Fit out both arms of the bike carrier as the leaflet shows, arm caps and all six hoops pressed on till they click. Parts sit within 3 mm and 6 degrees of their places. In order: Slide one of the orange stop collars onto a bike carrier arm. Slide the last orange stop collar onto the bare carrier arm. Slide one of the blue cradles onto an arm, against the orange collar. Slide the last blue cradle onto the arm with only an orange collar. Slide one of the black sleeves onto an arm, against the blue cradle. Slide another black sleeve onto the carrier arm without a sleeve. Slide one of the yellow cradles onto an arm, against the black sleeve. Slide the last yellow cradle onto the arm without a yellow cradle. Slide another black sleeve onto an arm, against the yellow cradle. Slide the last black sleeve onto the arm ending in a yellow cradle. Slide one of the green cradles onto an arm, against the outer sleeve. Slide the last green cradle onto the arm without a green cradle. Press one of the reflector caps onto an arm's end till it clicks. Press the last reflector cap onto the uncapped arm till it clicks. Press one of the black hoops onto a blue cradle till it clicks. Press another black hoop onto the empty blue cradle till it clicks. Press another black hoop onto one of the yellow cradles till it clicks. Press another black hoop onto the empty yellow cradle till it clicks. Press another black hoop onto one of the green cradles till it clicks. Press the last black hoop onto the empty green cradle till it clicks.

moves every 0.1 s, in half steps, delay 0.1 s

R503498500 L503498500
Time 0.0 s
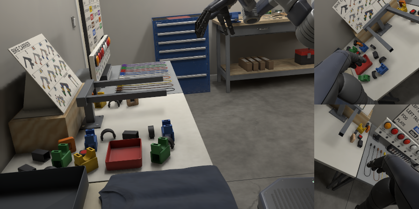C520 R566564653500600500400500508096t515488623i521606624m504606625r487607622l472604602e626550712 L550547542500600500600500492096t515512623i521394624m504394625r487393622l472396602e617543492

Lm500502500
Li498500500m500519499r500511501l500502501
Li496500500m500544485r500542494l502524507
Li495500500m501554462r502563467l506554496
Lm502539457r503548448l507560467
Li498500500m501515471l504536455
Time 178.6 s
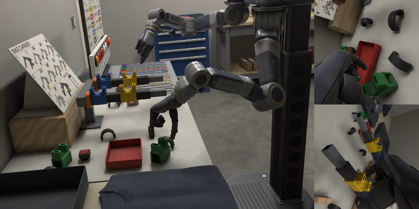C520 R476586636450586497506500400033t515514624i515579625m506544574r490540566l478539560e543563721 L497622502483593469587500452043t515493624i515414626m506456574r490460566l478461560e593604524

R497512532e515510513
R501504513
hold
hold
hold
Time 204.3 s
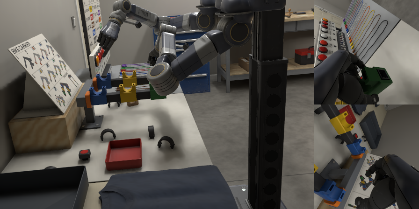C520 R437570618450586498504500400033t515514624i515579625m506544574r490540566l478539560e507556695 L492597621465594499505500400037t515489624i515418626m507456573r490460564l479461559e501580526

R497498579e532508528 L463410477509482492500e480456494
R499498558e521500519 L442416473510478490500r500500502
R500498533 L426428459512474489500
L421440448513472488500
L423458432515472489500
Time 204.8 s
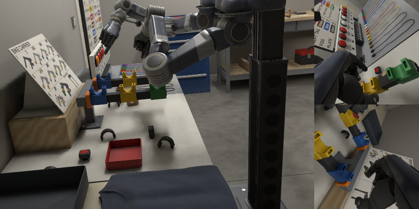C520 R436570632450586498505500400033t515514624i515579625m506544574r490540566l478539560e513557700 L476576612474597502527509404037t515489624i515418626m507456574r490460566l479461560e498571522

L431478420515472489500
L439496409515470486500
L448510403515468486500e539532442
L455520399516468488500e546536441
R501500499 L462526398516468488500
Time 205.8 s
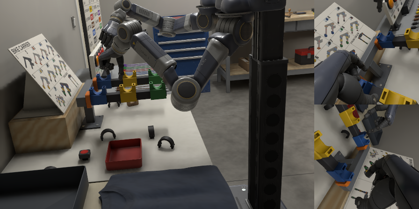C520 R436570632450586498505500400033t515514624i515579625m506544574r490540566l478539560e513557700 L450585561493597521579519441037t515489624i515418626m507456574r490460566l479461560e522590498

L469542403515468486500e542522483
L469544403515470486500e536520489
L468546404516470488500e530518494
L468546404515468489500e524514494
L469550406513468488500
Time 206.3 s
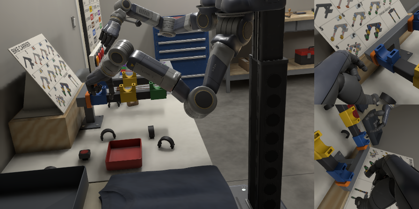C520 R436570632450586498505500400033t515514624i515579625m506544574r490540566l478539560e513557700 L441598535497594534594515470037t515489624i515418626m507456574r490460566l479461560e531595495

L471550407513470488500
L471552407513472488500
L471556410512472489500
L470558413512474489500
L472564420510476490500
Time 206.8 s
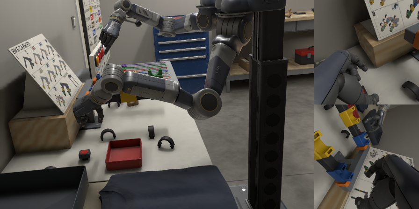C520 R436570631450586498505500400033t515514624i515579625m506544574r490540566l478539560e513557700 L432613510497589546600505497037t515489624i515418626m507456574r490460566l479461560e532596494

L471570431509476492500
L479564454506482495500
L488548481e491496503
L494528500
hold
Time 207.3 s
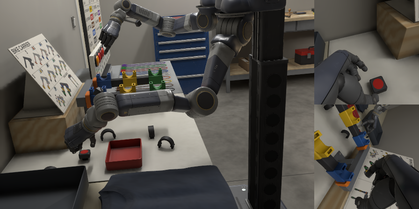C520 R436570631450586498505501400033t515514624i515579625m506544574r490540566l478539560e513557700 L427628499495587550600500510037t515489624i515418626m507456574r490460566l479461560e530595495

hold
hold
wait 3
L503498503
hold
L503498503
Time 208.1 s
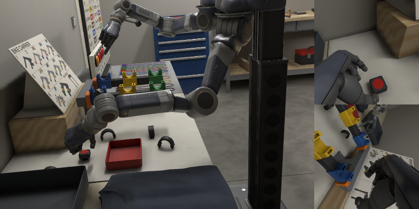C520 R436570631450587498505501400033t515514624i515579625m506544574r490540566l478539560e513557700 L427628500495587549600500510037t515489624i515418626m507456574r490460566l479461560e530595495

hold
hold
L500508506t500495500i501504500
L500518511
L499526517i500505500
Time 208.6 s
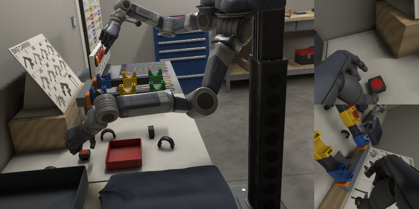C520 R436570631450587498505501400033t515514624i515579625m506544574r490540566l478539560e513557700 L427630501495587549600500510032t515485624i515421626m507456574r490460566l479461560e530596496

L501528518t500496500i500505500
L502526517i500506500
L502520514t500496500i500506500
L501512507t500496500i500506500
Lt500496500i500506500
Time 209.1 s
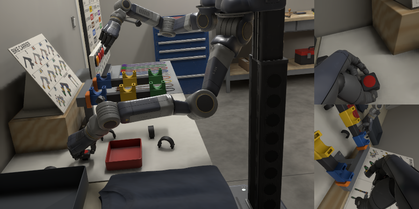C520 R436570631450587498505501400033t515514624i515579625m506544574r490540566l478539560e513557700 L426637505495587549600500510023t516480625i515429626m507456574r490460566l479461560e531598499

L503498500t499500500i500502500
Lt500492499i501509498m500500499r500500498l500500499
Lt501483496i502517495m500500497r500500497l500500497
Lt502477494i503521493l501500497
L501496501m500500497r500500497l501499497
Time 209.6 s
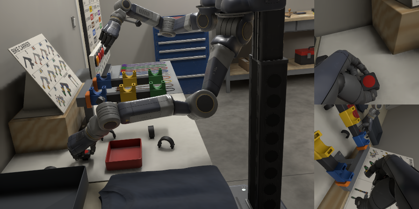C520 R436570631450587498505501400033t515514624i515579625m506544574r490540566l478539560e513557700 L426637505495587549600500510020t515479624i515432625m507456572r491460564l479461557e531598499

L501488501t502477494i503522493m500500497r500500497
L503474500m500500497r500500497l500500498
L501450499m500500497r500500497l500500498
L501430501
L501422501m500500497r500499497l500499498
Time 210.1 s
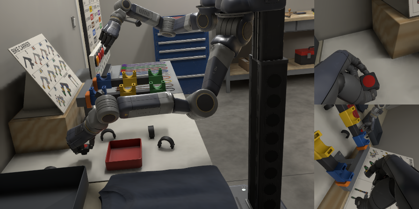C520 R436570631450587498505501400033t515514624i515579625m506544574r490540566l478539560e513557700 L426627505495587549600500510020t515479624i516432625m507456567r491460559l479460554e530596497

L503426500e489474480
L503442500m500500497r499499498l500499498
L503464500
L500484500
L500494500m500499499r500498499l500499499
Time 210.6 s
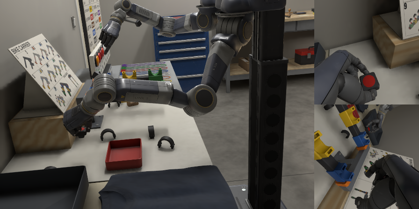C520 R436570631450586498505501400033t515514624i515579625m506544574r490540566l478539560e513557700 L426614505495587549600500510020t515479624i516432625m507456564r490459557l478459551e529592494

hold
hold
B496500500
B484499500
B468499501
B456498501
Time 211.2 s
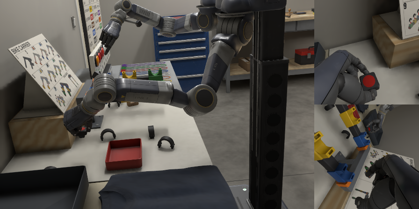C520 R439571632451587498505501400033t515514624i515579625m506544574r490540566l478539560e520557701 L429615505496587550600499510020t515478624i516432625m507455563r490457556l478458551e536592494

B451498501
B455498501
B467499501
B484500500
L489508500
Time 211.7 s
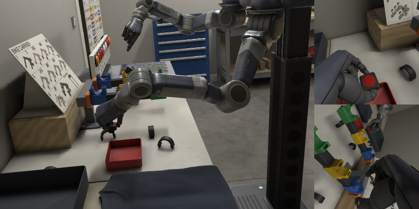C520 R465569634449586498505500400033t515514624i515579625m506544574r490540566l478539560e539557702 L455613507494587549599501510020t515479624i516432625m507455563r490457556l478458551e556592496

hold
hold
hold
hold
hold
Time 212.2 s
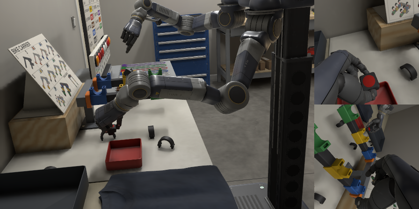C520 R462570633450587498505501400033t515514624i515579625m506544574r490540566l478539560e539557702 L453614507495587549599500510020t515478624i516432625m507455563r490457556l478458551e556592496

hold
hold
hold
L504482502
L506460503
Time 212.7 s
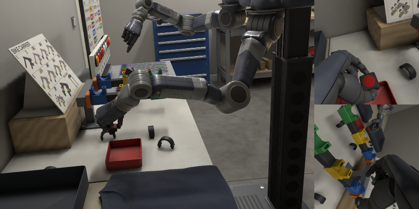C520 R462570633450587498505501400033t515514624i515579625m506544574r490540566l478539560e539557702 L453614507495587549599500510020t515478624i516432625m507455563r490457556l478458551e556592496

L507434507
L507416516
L513408532
L521410549497504503500
L526424563488512511500e495486491
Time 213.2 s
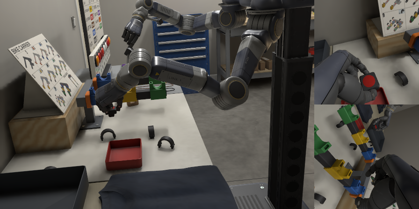C520 R463570633450587498505501400033t515514624i515579625m506544574r490540566l478539560e539557702 L455594512495587549599501510020t515478624i516432625m507455563r490457556l478458551e553587493

L529442572481518515500
L533462576478522518500
L533474579478522520500
L533484576478522520500
L533488573478522518500
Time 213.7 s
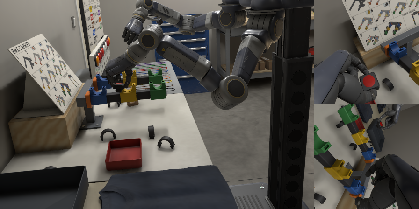C520 R463570633450587498505500400033t515514624i515579625m506544574r490540566l478539560e539557702 L463582532487593533598517491020t515478624i516432625m507455563r490457556l478458551e553589494

L534492572478522518500
L533494570478522518500e500506506
L533496568478522520500e500504506
L535498566478522520500e500506508
L536500565478522518500e495506510
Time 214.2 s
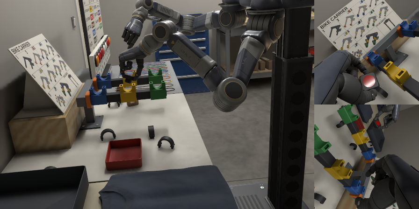C520 R463570634450587498505500400033t515514624i515579625m506544574r490540566l478539560e539557702 L471581550475595516589530466020t515479624i516432625m507455563r490457556l478458551e554591496

L535500563478522518500e494504508
L535504563480522519500e495504510
L536506562478522520500t503477494
L538506561478522520500
L538506561480520519500
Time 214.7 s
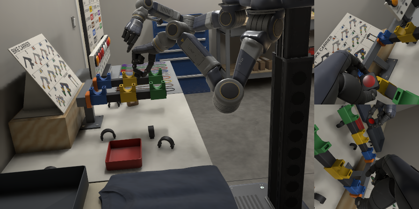C520 R463570634450587498505500400033t515514624i515579625m506544574r490540566l478539560e539557702 L480582567459591503574535442020t516479624i516432625m507455563r490457556l478458551e552592499

L539510559477520519500
L539512557477522519500
L539512557478522518500
L540514558480522519500e484494512
L542518557478522520500e484496515
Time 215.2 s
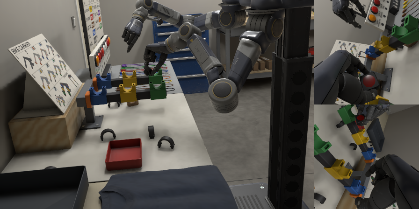C520 R463570634450587498505500400033t515514624i515579625m506544574r490540566l478539560e539557702 L489585583443582494554531422020t516479624i516432625m507455563r490457556l478458551e549592503

L543518555478522520500e484498521
L545520557477522519500
L546524555477520519500
L548526554478520520500
L550528554480522519500
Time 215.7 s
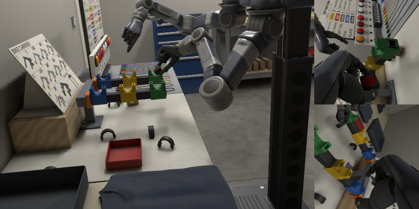C520 R463570634450587498505500400033t515514624i515579625m506544574r490540566l478539560e539557702 L500590599427568490531521407020t516479624i516432625m507455563r490457556l478458551e544592510

L553532554478522518500
L555538556477522519500
L555542558478522518500e479498547
L549544561480518516500e478500553
L521540554488510511500e487502548
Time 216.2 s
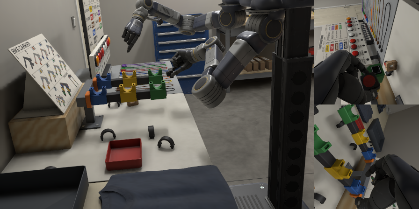C520 R463570634450587498505500400033t515514624i515579625m506544574r490540566l478539560e539557702 L514600615415552494509504400020t516479624i516432625m507455563r490457556l478458551e538593523

L493534545
L475520523
L470506506
L482498498
L496498498
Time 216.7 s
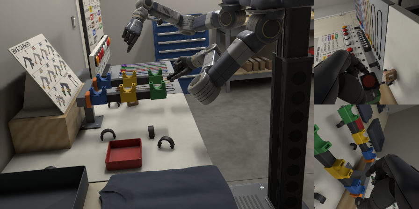C520 R463570634450587498505500400033t515514624i515579625m506544574r490540566l478539560e539557702 L510606623413549494507500400020t516479624i516432625m507455563r490457556l478458551e537593527

hold
hold
hold
hold
L503500494
hold
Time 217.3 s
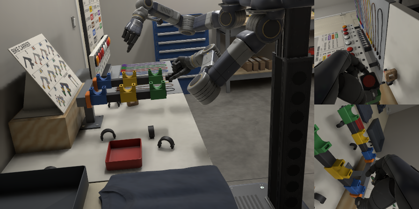C520 R463570634450587498505500400033t515514624i515579625m506544574r490540566l478539560e539557702 L510606623413549495507500400020t516479624i516432625m507455563r490457556l478458551e537593526

hold
Lt501477494i503521494
hold
hold
L499498499497502503500
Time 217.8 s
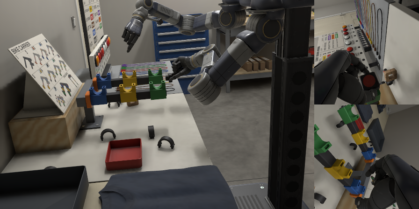C520 R463570634450587498505500400033t515514624i515579625m506544574r490540566l478539560e539557702 L510606623413549495506500400020t516478624i516431626m507455563r490457556l478458551e537593526

L494498497496502504500
L492498497
L489498497
L487498498
L489498497
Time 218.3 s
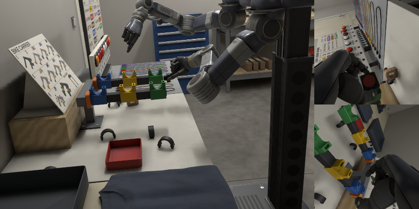C520 R463570634450587498505500400033t515514624i515579625m506544574r490540566l478539560e539557702 L507606623412548494506499400020t516478624i516431626m507455563r490457556l478458551e536592525

L492498497
L493498498
hold
hold
hold
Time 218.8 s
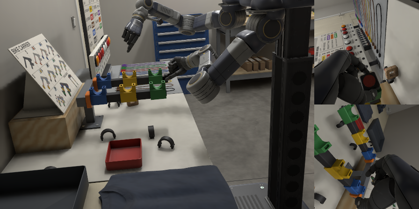C520 R463570634450587498505500400033t515514624i515579625m506544574r490540566l478539560e539557702 L505606623412548494506499400020t516478624i516431626m507455563r490457556l478458551e536591525

L493500498
L483500497
L483498497
L486498497
L485500498
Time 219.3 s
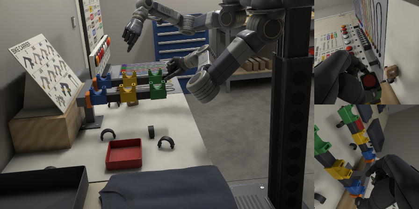C520 R463570634450586498505500400033t515514624i515579625m506544574r490540566l478539560e539557702 L503606623413548495505499400020t517479624i517432626m507455563r490457556l478458551e536590524

L483500497
hold
hold
L492500497
L497500497
L504502499
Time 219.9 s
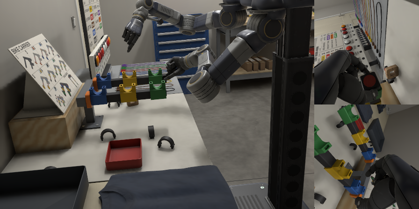C520 R463570634450586498505500400033t515514624i515579625m506544574r490540566l478539560e539557702 L503606623412548495505499400021t517479624i517432626m507455563r490457556l478458551e536590524

L507500499
L507500499
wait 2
L504500499t501488498i501511498
L501500499t501500500i500501500
Lt500501500i500499500
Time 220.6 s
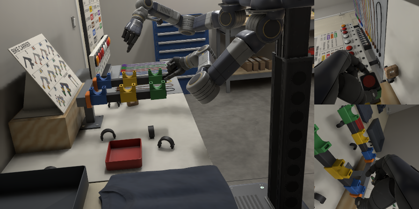C520 R463570634450586498505500400033t515514624i515579625m506544574r490540566l478539560e539557702 L503606623412548495505499400023t516480625i516431626m507455563r490457556l478458551e536591524

Lt500502500i500498500
Lt500503500i500497500
L500498497t500507500i500491500m500501503r500501502l500501501
Lt500508500i500489500m500501507r500503503l501503503
Lt499504500m500502507r500502506l500501504
Lm499500506r500501504l500501503
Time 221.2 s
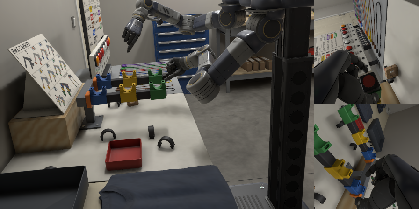C520 R463570634450587498505500400033t515514624i515579625m506544574r490540566l478539560e539557702 L503606623412548494506499400036t516489625i516419626m507457569r490460560l478460554e536591524

Rt500499500i500501500 Li499500500m499500504r500500503l501501505
R500502500499502499500t500498500i500503500 L510494499m500500503r500500502l501501504e494494503
R497510506496508496500 L523488498m500500502r500500502l500500504
R491520511492516491500t500498500 L540474490500498497500r500500502l500500502
R487530518489522488500 L558460474503492492500r500500502
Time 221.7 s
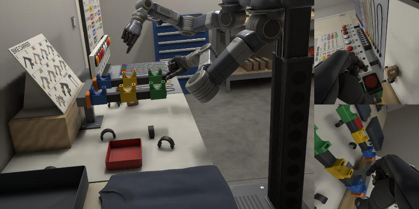C520 R461573635453588498498497400036t515512624i515582625m506544574r490540566l478539560e540559702 L508603622413549494506499400036t515488625i515419626m506457574r490460564l478461559e536591525

R485534519485526487500 L555454451508486488500r500500502
R484534521484530485500 L539456428509482483500
R484534521485530484500 L520458410509478481500e517506462
R484532518485530484500 L505464405509476478500e520504454
R485532519484530485500 L491470405511476476500e526504449
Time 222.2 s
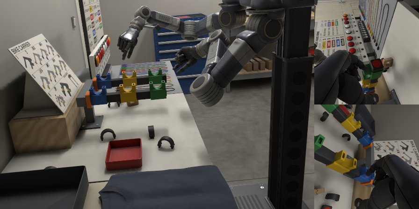C520 R457583641466594496470485406036t515512624i515582625m506544574r490540566l478539560e542565703 L517592602424563485523505403036t515488625i515419626m506457574r490460566l479461560e540593518

R487532521484530485500 L483474406511474476500e532506446
R487530518484530485500 L476476407511474476500e534504449
R487530518485528484500 L473478410511476476500e534502452
R487530518485528484500 L469482411511476476500e533502456
R485528519484530485500 L465486412511476476500e531504460
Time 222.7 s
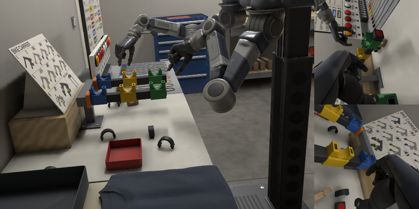C520 R453592646478597488443478421036t515512624i515582625m506544574r490540566l478539560e545570703 L510587577444580478546507411036t515488625i515419626m506457574r490460566l479461560e550594505

R485530519484530485500 L461492411512476478500e534502466
R487530518485530484500 L458498411512476478500e534502469
R487530518485530484500 L454506412511476476500
R488530519484530485500e504508499 L449514413509476478500
R488530519484530485500 L448520418509478481500
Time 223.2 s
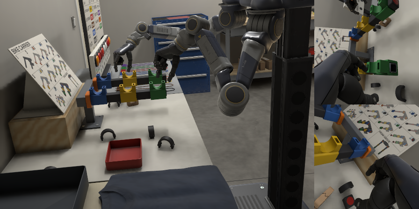C520 R449601652489597478420478445036t515511624i515582625m506544574r490540566l478539560e547574702 L499588553469592478565504424036t515488625i515419626m506457574r490460566l479461560e558595497

R487530521484530485500 L449524422511480482500
R487534518485528484500 L460522436508484485500
R487534518485530484500 L473514457503490492500
R488534519484530485500 L487506477502496496500
R488534522484530485500 L497500491500498500500
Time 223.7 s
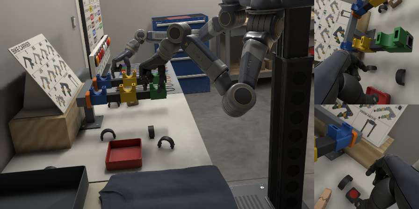C520 R445610656495593465405485473036t515511624i515582625m506544574r490540566l478539560e547578700 L489593539483597481574500433036t515488625i515419626m506457574r490460566l479461560e561595495

R487536521485530484500 L501498499
R487540515485530484500e492506491
R488546508484528485500e493508490
R490550501484528485500
R493546496490520490500
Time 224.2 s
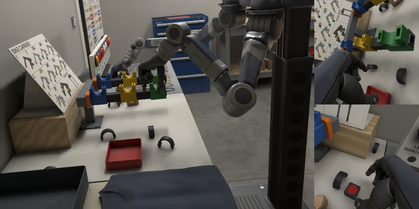C520 R441622660498587451400498502036t515511624i515582625m506544574r490540566l478539560e546581698 L489593538483596480575500433036t515488625i515419626m506457574r490460566l479461560e561595495

R498538489496508496500 L503500500
R500524489
R500510494
hold
hold
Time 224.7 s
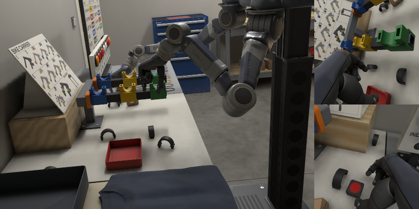C520 R440628658498586450400500505036t515511624i515582625m506544574r490540566l478539560e545583695 L489593539483596480575500433036t515488625i515419626m506457574r490460566l479461560e561595495

Rt500501500i500499500
R502508493t500506500i500495500
R502518487
R502526482i500495500
R502528482t500504500i500495500
R502526485i500495500
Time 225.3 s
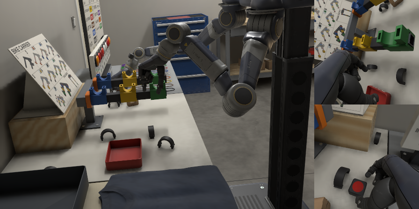C520 R440633655498586450400500505028t515517624i515576625m506544574r490540566l478539560e545586693 L489593539483596480575500433036t515488625i515419626m506457574r490460566l479461560e561595495

R502520487t500503500i500495500
R502510493t500504500i500495500
Ri500495500
Rt499500500i500499500
Rt500508498i501492498m500500499r500500499l501500499
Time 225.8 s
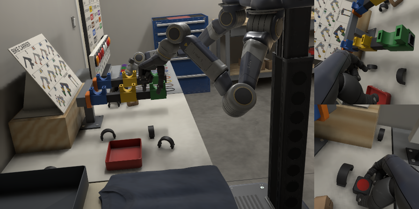C520 R440637653498586450400500505022t515520624i515571626m506544574r490540566l478539560e545587691 L489593539483596480575500433036t515488625i515419626m506457574r490460566l479461560e561595495

Rt501516497i502484496m500500497r500500497l501500497
Rt502521495i503479494
R501496499m500500497r500500497l501500497
R503482497t502522495i502479494m500500497r500500497l501501497
R507462496501500501500m500500497e501482516
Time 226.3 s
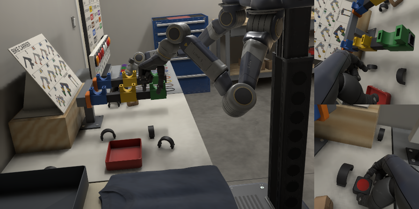C520 R440636652498586450400500505019t515522624i516569625m506544569r490540562l479539556e545587692 L489593539483596480575500433036t515488625i515419626m506457574r490460566l479461560e561595495

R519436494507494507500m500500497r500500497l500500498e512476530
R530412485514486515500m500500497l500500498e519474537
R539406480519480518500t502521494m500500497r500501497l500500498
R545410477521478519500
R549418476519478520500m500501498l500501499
